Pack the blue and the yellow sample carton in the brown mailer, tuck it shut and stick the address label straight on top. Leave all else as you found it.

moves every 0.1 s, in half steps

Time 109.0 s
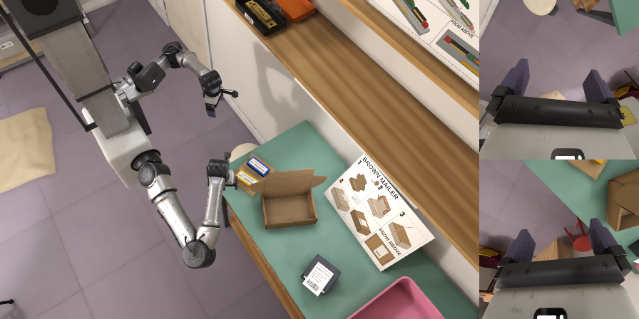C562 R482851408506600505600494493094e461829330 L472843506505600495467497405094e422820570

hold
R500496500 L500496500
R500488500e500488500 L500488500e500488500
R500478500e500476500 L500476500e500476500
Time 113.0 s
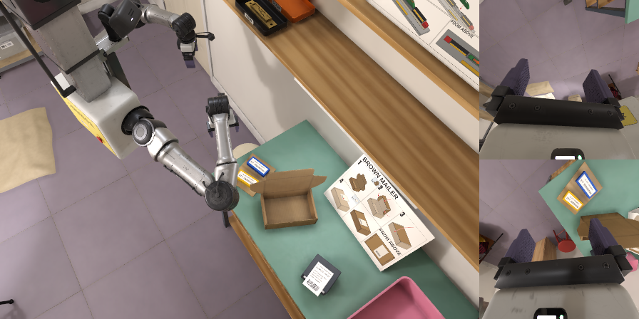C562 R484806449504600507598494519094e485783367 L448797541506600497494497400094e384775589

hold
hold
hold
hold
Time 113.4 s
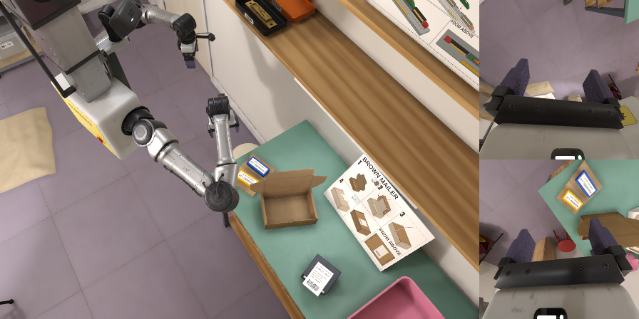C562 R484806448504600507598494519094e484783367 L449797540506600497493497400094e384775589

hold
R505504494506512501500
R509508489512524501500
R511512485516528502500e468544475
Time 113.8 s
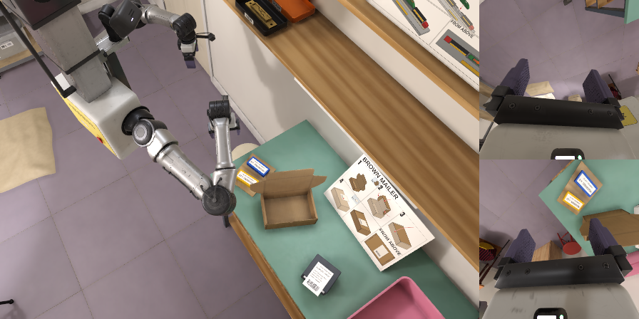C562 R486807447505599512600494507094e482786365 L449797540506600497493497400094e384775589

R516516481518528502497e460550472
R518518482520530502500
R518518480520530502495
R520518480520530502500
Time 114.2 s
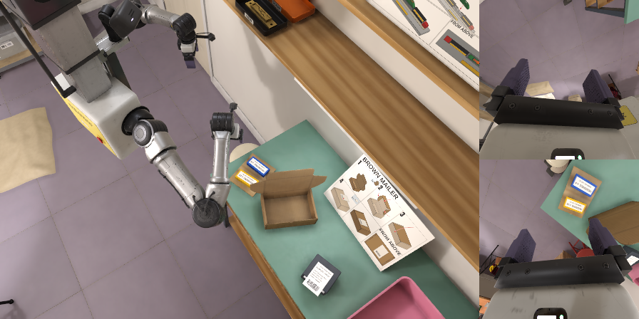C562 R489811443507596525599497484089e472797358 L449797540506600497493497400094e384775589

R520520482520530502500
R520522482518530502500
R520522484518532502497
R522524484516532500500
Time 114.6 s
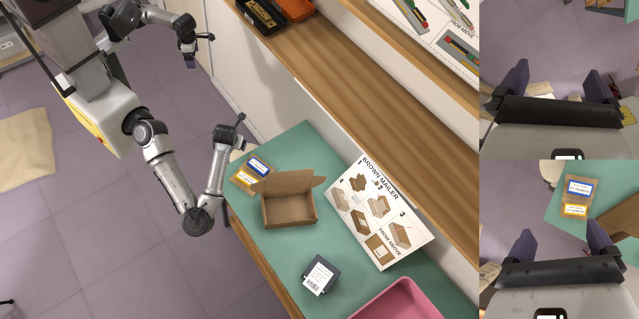C562 R494815439513592536592502461086e462806354 L449797540506600497493497400094e384775589

R521526486516532500500e460552498
R519528490514534499500e466550503
R519528492512534499497
R519530494508534499500
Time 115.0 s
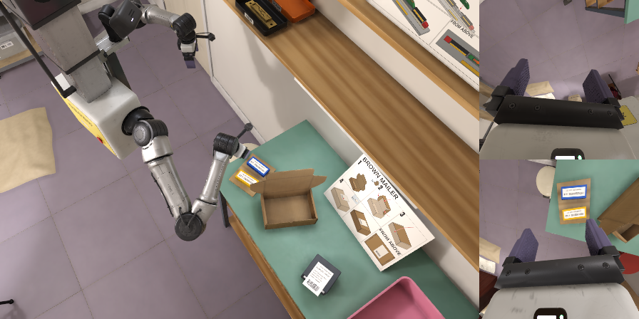C562 R498822437524588540579507439083e454816353 L449797540506600497493497400094e384775589

R518532498506536501500
R518532502504536500500
R516534502502536498497
R514536503500536498500
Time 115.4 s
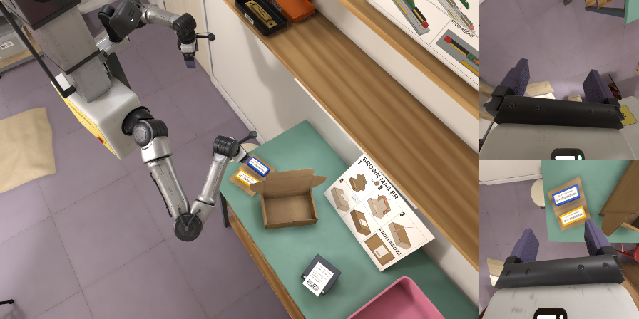C562 R502829437534587535560508420080e451819353 L449797540506600497493497400094e384775589

R514538505498536500500
R514538505498536500500
R512538505496536500500e519494508
R508538505496536502500e525492508
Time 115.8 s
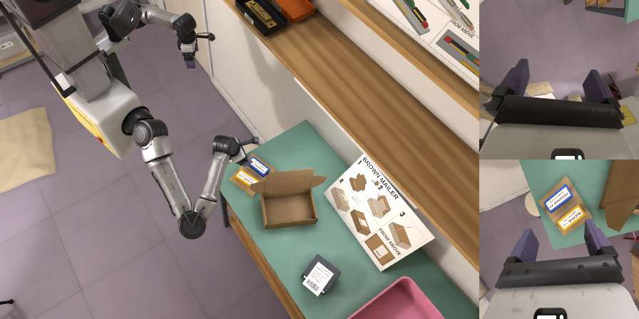C562 R505838438542588522536506407080e454819355 L449797540506600497493497400094e384774589

R508540505496534502497
R508540503496534502500
R506540503494536501500
R506542501496536504500
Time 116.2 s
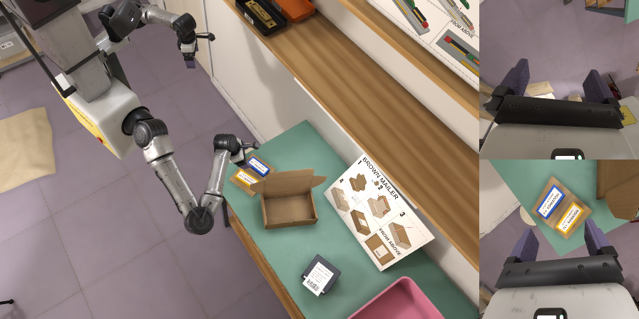C562 R506847439545589507509503400077e460819358 L449797540506600497493497400094e384775589

R506542499496536504500
R504542496498536504500
R502542496498536502500e516510518
R502546496498536502500e516512520
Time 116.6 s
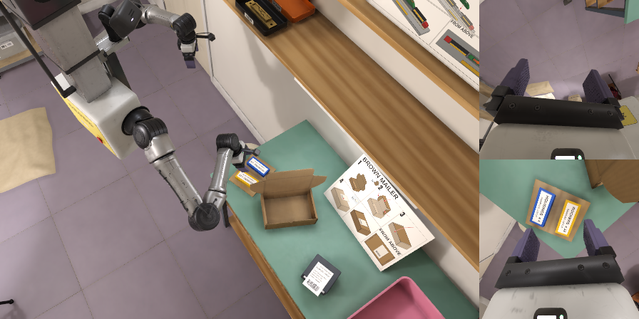C562 R507856438543590493482501402077e465821362 L449797540506600497493497400094e384774589

R503546494498534504500e518506518
R503548494500534504500e519500514
R503548492500536502500e521496514
R501552492500536502500e521494512
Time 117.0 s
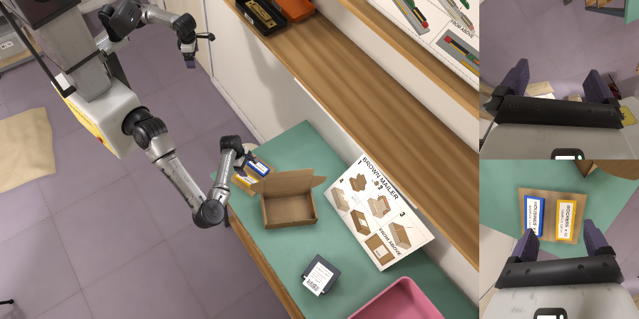C562 R508867436538591481456500410077e469822366 L449797540506600497493497400094e384774589

R501554492500534502500e519496512
R501550492502528500500e505510511
R500540496502518500500
R498526498500510500500
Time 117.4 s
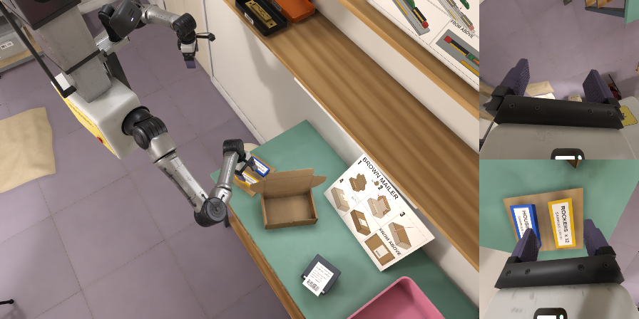C562 R508877435533591475440500420077e470824368 L449797540506600497493497400094e384775589

R500510500500506500500
R500504500
hold
hold
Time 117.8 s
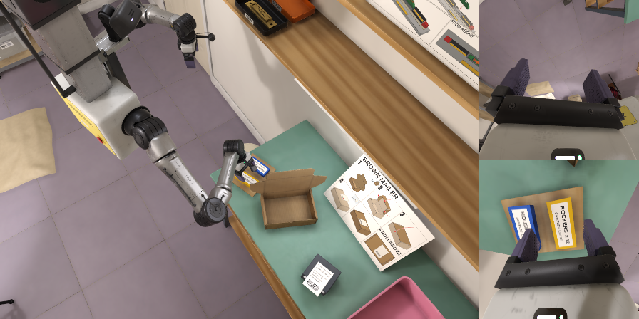C562 R508878435533591475439500421077e470826369 L449797540506600497493497400094e384774589

hold
R500518498500498500497
R500538496
R499554494
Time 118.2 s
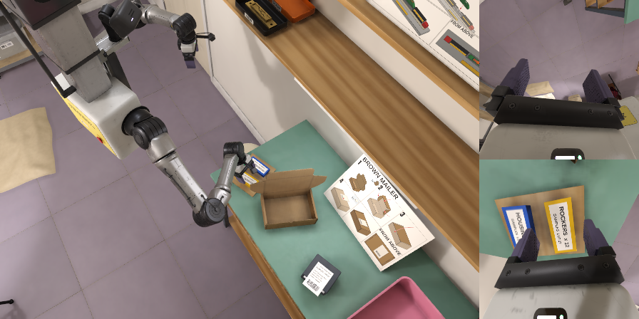C562 R508884434533591475439500420076e469827369 L449797540506600497493497400094e384774589

R501556494
R500548496
R500534500
R500518500
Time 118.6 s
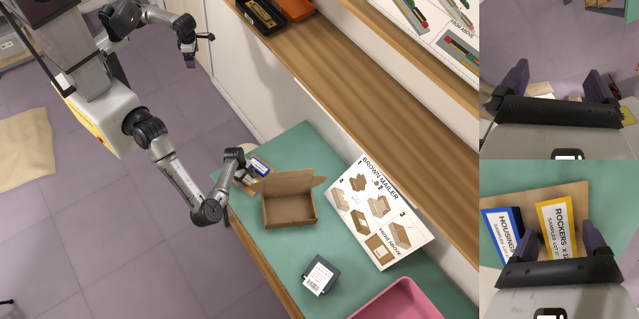C562 R508893434533591475439500420074e466832371 L449797540506600497493497400094e384774589

hold
hold
R502498500500500498462
hold
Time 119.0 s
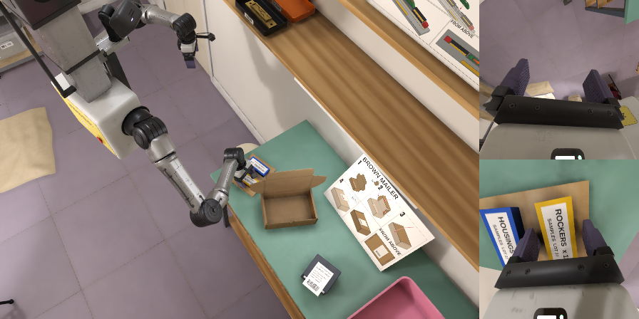C562 R508893434533591475439500420074e465832371 L449797540506600497493497400094e384774589

hold
hold
hold
hold
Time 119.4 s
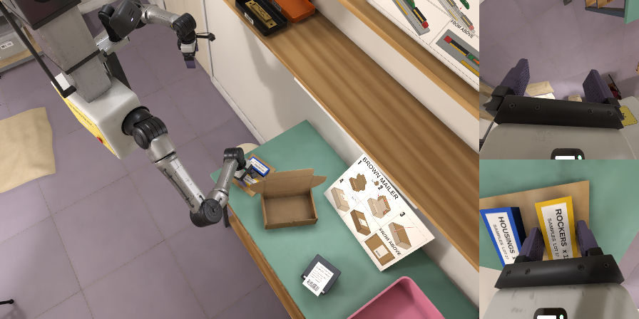C562 R508893434534591475439500420054e465832371 L449797540506600497493497400094e384774589

hold
hold
hold
hold
R506470501498496500500
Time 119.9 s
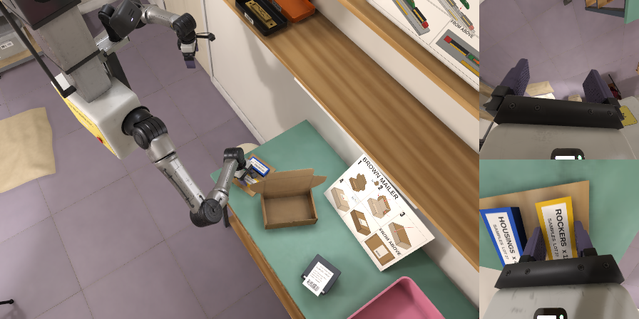C562 R508893434533591475439500420048e465832371 L449797540506600497493497400094e384774589

R516438504496492500500
R532418503490488497500
R548410505486486497500e554444507
R558406507482482496500e569420513
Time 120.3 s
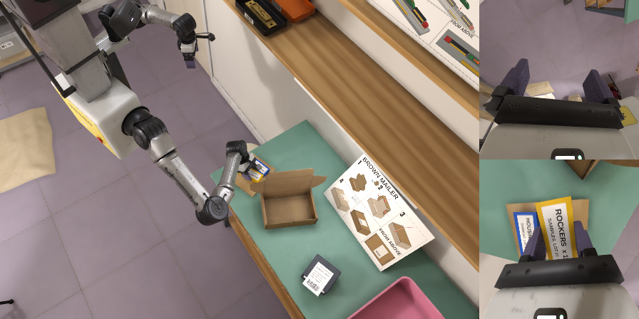C562 R514877435537589472447496416048e474822370 L449797540506600497493497400094e384775589

R566408504478478494500e565418516
R570412503476476494500
R570416501476476496500
R574416499476476496500
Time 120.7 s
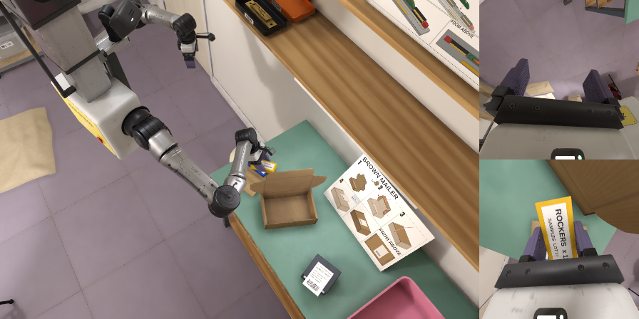C562 R529857435546582465462483409048e485808374 L449797540506600497493497400094e384775589

R577416497476476494500
R575418493474474496500
R571422489474472498500
R570422485474472498500
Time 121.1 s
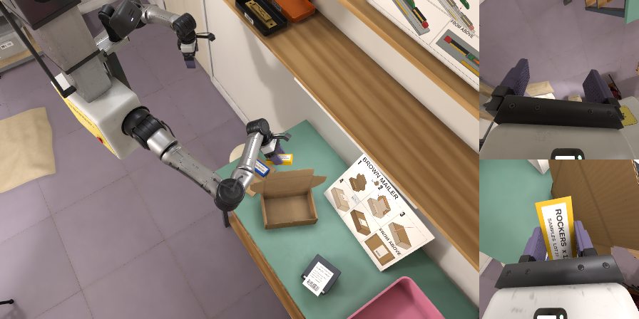C562 R546840434555573460479466408048e490800376 L449797540506600497493497400094e384774589

R568422478474472500500
R561424468476472502500
R553426455477472506500
R542432442477474510500
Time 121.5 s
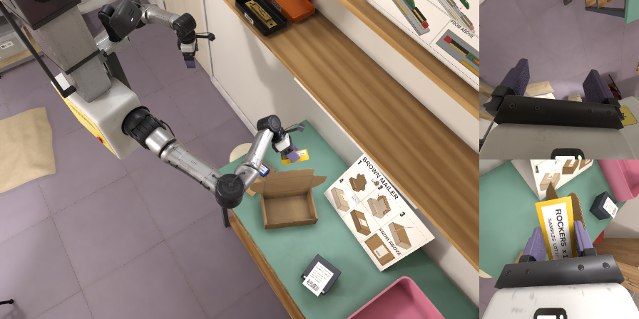C562 R559823427563567460499449414048e490786374 L449797540506600497493497400094e384775589

R533436433479474512500
R518446419484476517500
R503458406488482521500
R490478397494488524500
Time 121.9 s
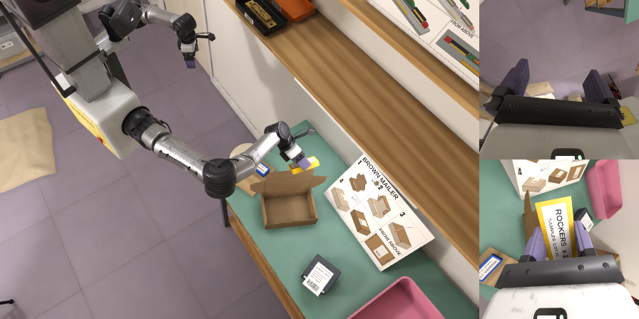C562 R564811409561569462520439423048e482752371 L449797540506600497493497400094e384775589

R480502396500492524500
R474532409510498523500
R475560427518504522500
R480582454527510517500e493512487
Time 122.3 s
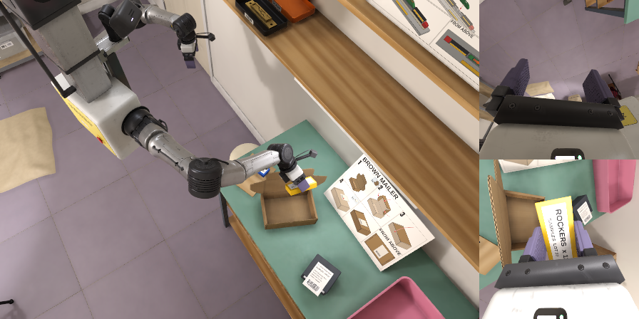C562 R559817389549581468532449420048e473744367 L449797540506600497493497400094e384775589

R486596477531514509500e509528493
R492602495532516505500
R495602508532518503500
R498604516534518501500
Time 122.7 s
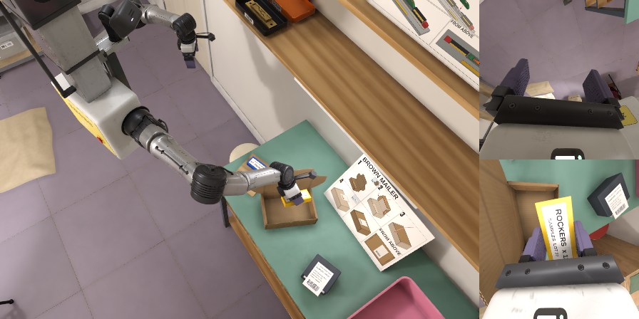C562 R557839387542589483524472407048e476752365 L449797540506600497493497400094e384775589

R500604520534516501500
R502604522530516501500
R504598522526514498500
R502580518520510498500
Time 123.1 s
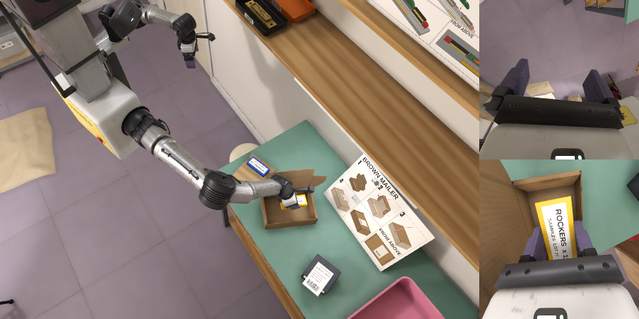C562 R557862392541591500512494401048e482766366 L449797540506600497493497400094e384775589

R501558510512504499500
R502534504
R500516502502500500500
R500504500
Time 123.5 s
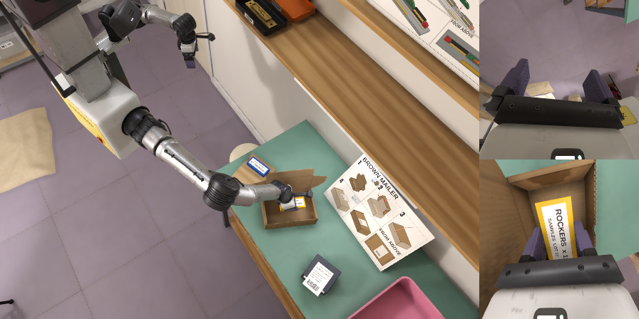C562 R557871393541591504510500401048e484772367 L449797540506600497493497400094e384775589

hold
hold
R500524502
R500548502
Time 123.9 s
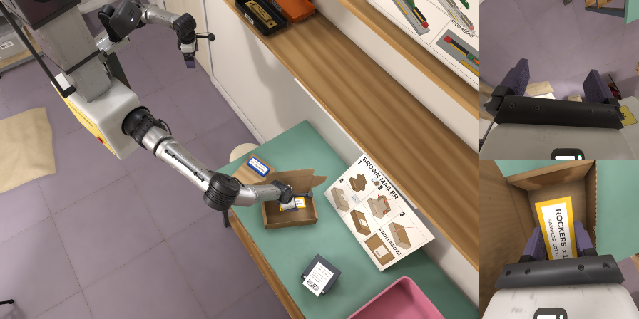C562 R558873393541591504510500401048e485774368 L449797540506600497493497400094e384775589

R500566502500502498500
R500570500
R500568500
R500560500
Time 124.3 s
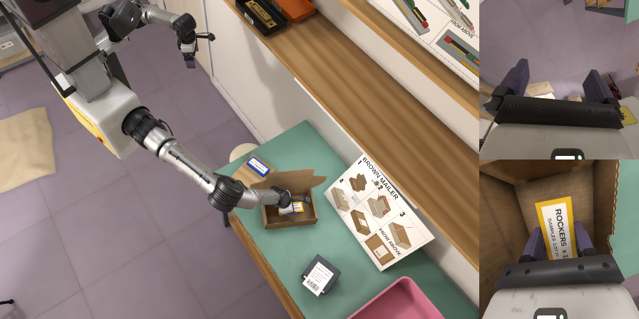C562 R557888394542591504509500400048e488785371 L449797540506600497493497400094e384775589

R500544500
R500530500500500500518
R500514498
R500504500
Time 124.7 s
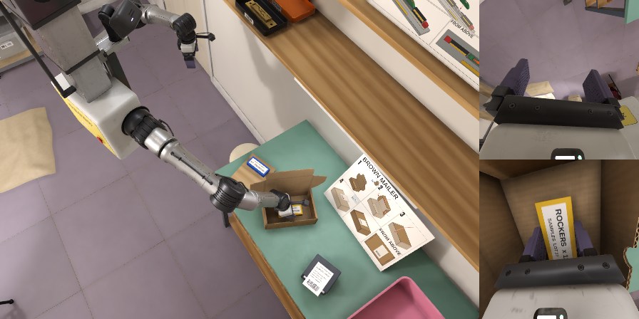C562 R557894394542591504509500400048e489790372 L449797540506600497493497400094e384774589

hold
hold
hold
hold
hold
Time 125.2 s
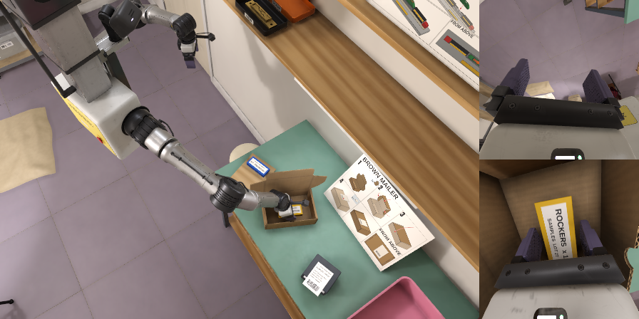C562 R557895394542591504509500400066e489790373 L449797540506600497493497400094e384775589

R500468500
R500434500
R502412498
R498406498
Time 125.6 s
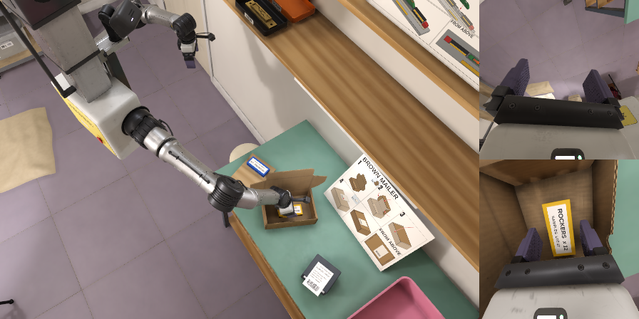C562 R558883394542591504509500400066e487781370 L449797540506600497493497400094e384775589

R485414491498502502500
R467430483495504506500
R441450468493504507500
R418466456493504509503e463426482
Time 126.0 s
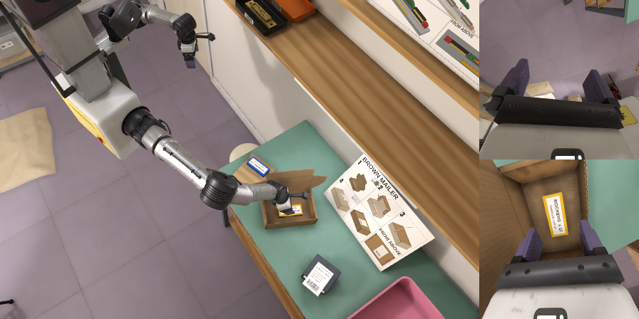C562 R550867390539592500507497400066e482764366 L449797540506600497493497400094e384775589

R406480453491504509500e463438484
R401490458491504509504
R397498466491506509500
R394502476491508509503
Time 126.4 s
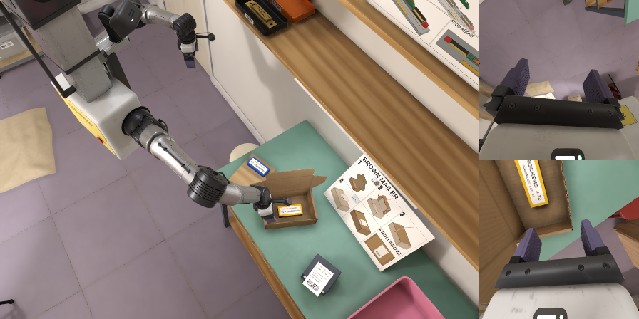C562 R529864380533594492504491400070e473752363 L449797540506600497493497400094e384775589

R394506494493510507500
R396510512495514506500
R406514537498520502500
R420518559498524498503
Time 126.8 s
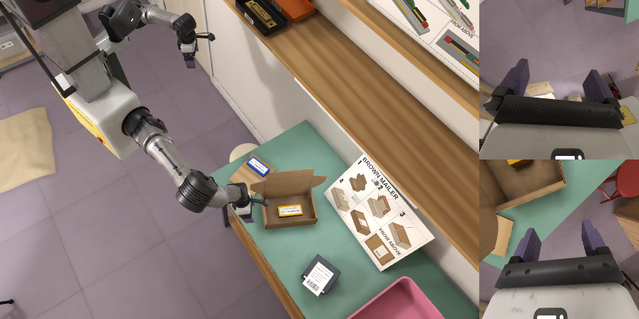C562 R507865383529595486493487401072e466751358 L449797540506600497493497400094e384775589

R438518581500524496500
R457516592501526494500
R479516598503528492500
R496514602503528490500
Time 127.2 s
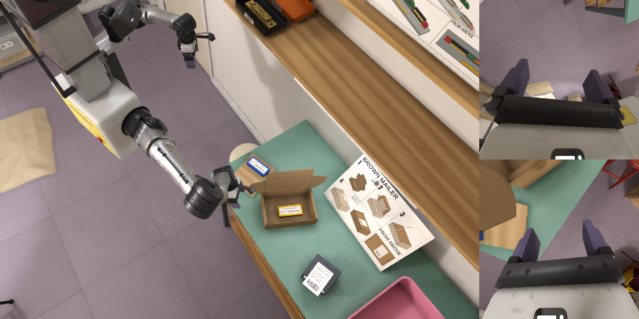C562 R497869402530593480473488404075e473764358 L449797540506600497493497400094e384775589

R514512602503526492500
R529510601505526492500
R541506596505524492500
R547506593503524492500
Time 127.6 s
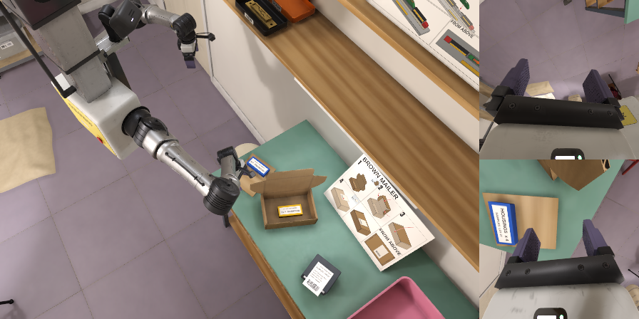C562 R503871424532592477454493411075e485781368 L449797540506600497493497400094e384775589

R554508589503524494500
R560510586505522494500
R563514580503520492500
R559520572503520494500
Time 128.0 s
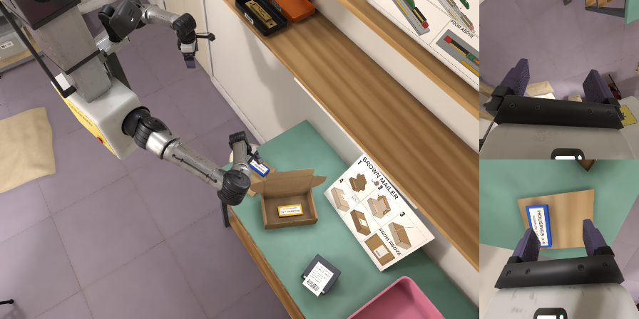C562 R515873443532591473439498420075e495794382 L449797540506600497493497400094e384775589

R543526552502516496500
R527526531502510496500
R513520511e508508521
R506510505500502498500
